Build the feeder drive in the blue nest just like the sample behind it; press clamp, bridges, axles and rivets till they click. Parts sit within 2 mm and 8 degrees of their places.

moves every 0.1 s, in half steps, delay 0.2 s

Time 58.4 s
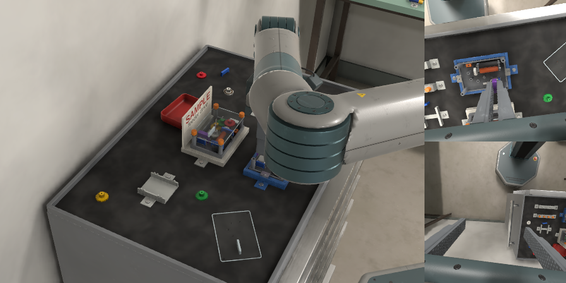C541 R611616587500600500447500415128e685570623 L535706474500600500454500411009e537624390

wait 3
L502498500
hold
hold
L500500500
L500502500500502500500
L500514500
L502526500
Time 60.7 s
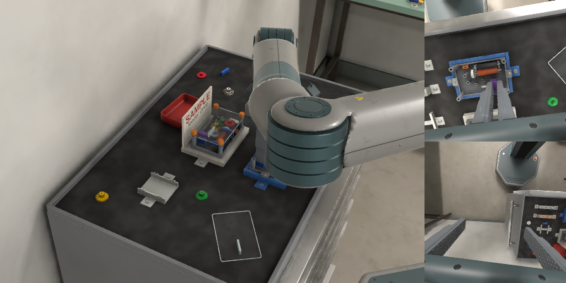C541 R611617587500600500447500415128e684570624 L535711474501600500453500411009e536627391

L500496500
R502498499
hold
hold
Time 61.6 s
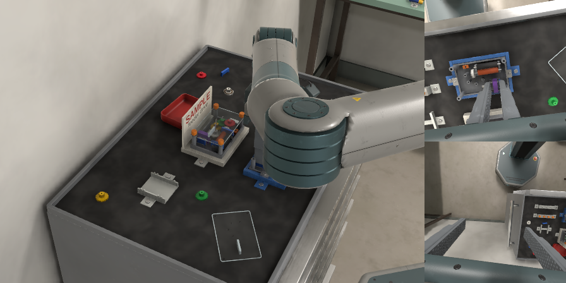C541 R611616587500600500447500415128e685570624 L535711474501600500453500412014e536627391

L504464501
L500440518500500500526e495468513
L493422548500502500500e485456546
L485428587500506500500
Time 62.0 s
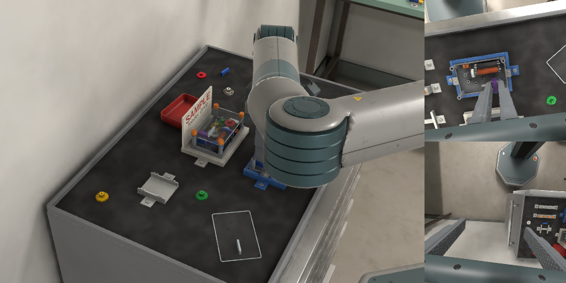C541 R611616587500600500447500415128e685570624 L535708474500600500454500411014e536625391

L478452624500510500500
L474478650500512500500
L470492664500512500500
L469498668500512500500
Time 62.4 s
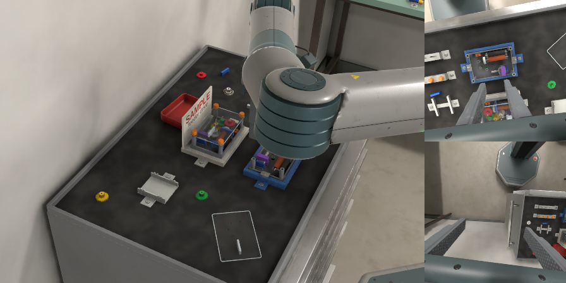C541 R611616587500600500447500415128e685570623 L532698488500600500451500413040e531619407

L469498668502512500500e483496671
L469498668501512502500
L469498668503512503500
L469500668501512502500
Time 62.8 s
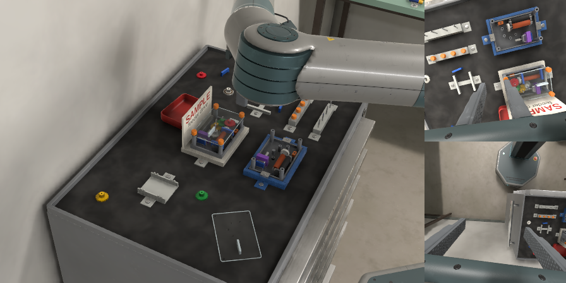C541 R611617587500600500447500415128e685570624 L526697515501600499445500417040e527618434

L469500668501512502500
L469508659501512502500
L472522648503510503500
L478542616503508503500
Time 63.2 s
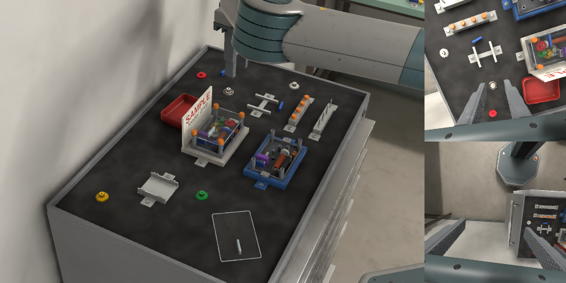C541 R611617587500600500447500415128e685570624 L521697542501600499439500420040e530620461

L484556574
L491560537
L495552511
L498538500
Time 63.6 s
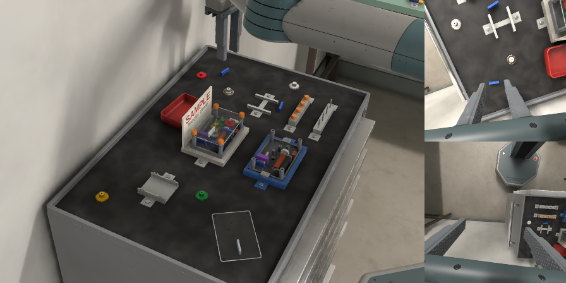C541 R611617588500600500447500415128e685570624 L518704560501600499436500423040e535627478

hold
hold
hold
L501500496
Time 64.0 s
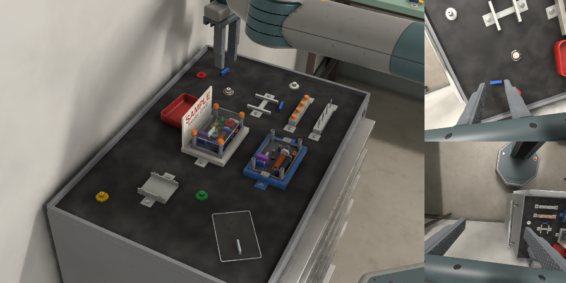C541 R611617587500600500447500415128e685570624 L517710561500600500436500423040e536630478

hold
hold
hold
L501498496
L499498494
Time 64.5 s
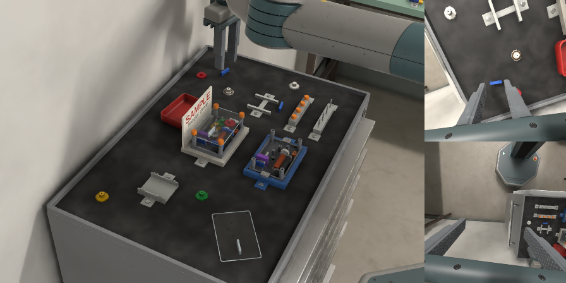C541 R611617587500600500447500415128e685570624 L517710561500600500436500423040e535630478

hold
hold
hold
hold
L503508497
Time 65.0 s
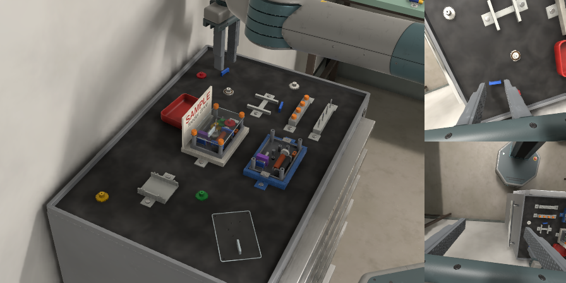C541 R611617587500600500447500415128e685570624 L517710561500600500436500423040e535630478

L503518497500502500500
L503526497
L501526496
L500520498
L500514498
